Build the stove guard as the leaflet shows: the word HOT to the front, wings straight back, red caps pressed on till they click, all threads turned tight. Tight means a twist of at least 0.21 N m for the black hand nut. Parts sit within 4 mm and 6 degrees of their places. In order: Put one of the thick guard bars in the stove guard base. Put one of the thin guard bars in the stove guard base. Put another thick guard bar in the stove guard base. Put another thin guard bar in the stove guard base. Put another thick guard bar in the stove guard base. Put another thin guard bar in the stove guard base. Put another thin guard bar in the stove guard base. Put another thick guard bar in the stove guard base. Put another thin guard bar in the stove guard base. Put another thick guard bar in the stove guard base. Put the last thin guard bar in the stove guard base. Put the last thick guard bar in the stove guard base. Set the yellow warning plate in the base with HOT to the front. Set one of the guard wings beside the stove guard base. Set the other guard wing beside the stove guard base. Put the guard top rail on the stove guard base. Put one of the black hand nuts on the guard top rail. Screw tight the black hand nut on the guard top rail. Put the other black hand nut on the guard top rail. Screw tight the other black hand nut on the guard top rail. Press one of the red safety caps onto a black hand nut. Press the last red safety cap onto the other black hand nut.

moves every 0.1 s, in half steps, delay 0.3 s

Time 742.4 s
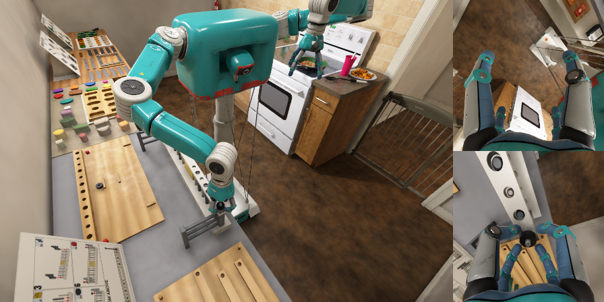C544 R504651340500600500583500444037t500475623i526500624m500525623r475500623e443573372 L581579446499600500416499445126t500573623i573500623m500427623r427500623e636536493

R498498501500510500500t500505500i494500500m500495500r505500500
R498496501500522500500t500504500i494500500m500495500r505500500
R499496503500554500500t500501499m500495500r501500499e504494498
R501498502500588500500t500506498i493500497m500494498r508500497
R501498502497604499500t500509495i489500493m500489494r514500493
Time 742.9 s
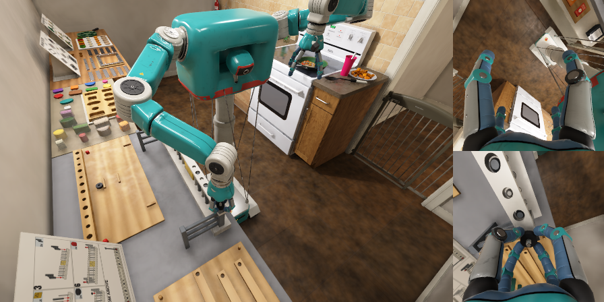C544 R504651340500600500579500439025t500482624i520500624m500521623r481500624e443573372 L581579446499600500416499445126t500573623i573500623m500427623r427500623e636536493

R499496503497608499500i489500494
R499496503499608498500t500508496i491500495m500491495r512500494
R498496501499610498500i490500495m500490495r512500494
R498494501497608499500t500509496i488500494m500488494r514500493
R499494503497608499500t500510496i487500494m500487494r515500493
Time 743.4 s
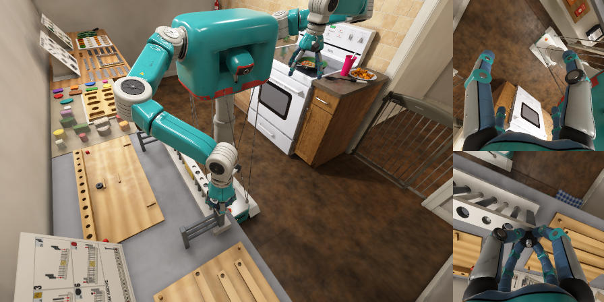C544 R504651340500600500505500400021t500484623i517500623m500519623r483500623e443573372 L581579446499600500416499445126t500573623i573500623m500427623r427500623e636536493

R499494503499610498500t500510495i486500493m500486493
R498494501499608498500r516500493
R499494503498608501500r515500493
R497494503498610501500t500511495i485500493r516500492
R497494503499610498500t500512494i484500491m500485492r517500491
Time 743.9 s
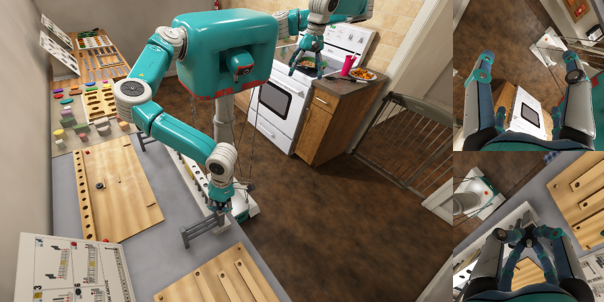C544 R504651340500600500423500436021t500484623i517500623m500518622r483500623e443574372 L581579446499600500416499445126t500573623i573500623m500427623r427500623e636536493

R497494503497608499500i484500492
R497494503498608501500m500485493r516500492
R497494503500608500500t500511494i485500492
R497494503499608498500
R498494505497608499500e500498500
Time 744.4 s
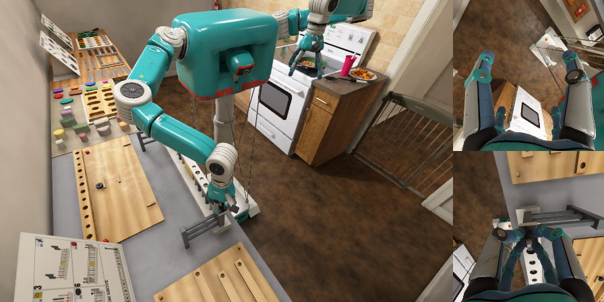C544 R504651340500600500410500543021t500484623i517500623m500518622r483500623e442576372 L581579446499600500416499445126t500573623i573500623m500427623r427500623e636536493

R498494505498608501500
R498494505500610500500
R498494505500608500500
R498494505497608499500t500512494i484500492r517500491
R500494504497610499500
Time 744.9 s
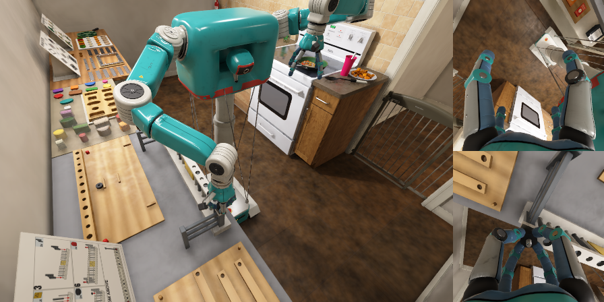C544 R504651340500600500480500598021t500484623i517500623m500518622r483500623e442576373 L581579446499600500416499445126t500573623i573500623m500427623r427500623e636535493

R500494504500610500500
R500494504500608500500
R500494504499608498500
R500494504499608498500e499498498
R500494504499602498500
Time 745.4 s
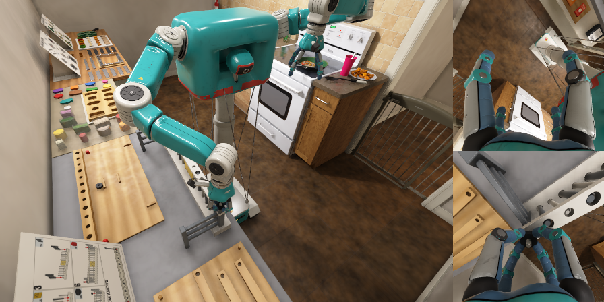C544 R504651340500600500580500560021t500484623i517500623m500518622r483500623e442578373 L581579446499600500416499445126t500573623i573500623m500427623r427500623e636535493

R500494504500562500500
R500494504500522500500
hold
hold
R502494504500494500500t500509496i489500495m500489495r513500494
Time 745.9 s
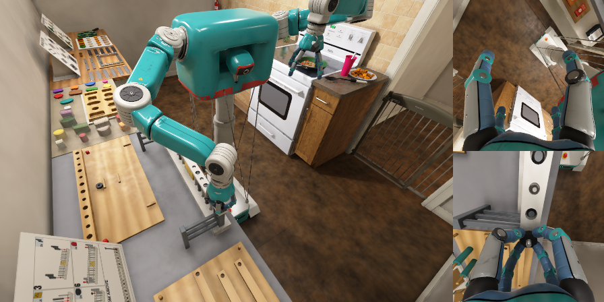C544 R504651340500600500599500485021t500484623i517500622m500518622r483500623e442578373 L581579446499600500416500445126t500573623i573500623m500427623r427500623e636536493

R502494504500482500500t500503498i496500498m500496498r505500498
R500494504500446500500t500499500i501500500m500501500r499500500
R500494504500410500500t500498500i502500500m500502500r498500500
R501494502503392501500t500497500i503500500m500503500r497500500
R501496502503390501500t500496500i504500500m500504500r497500500
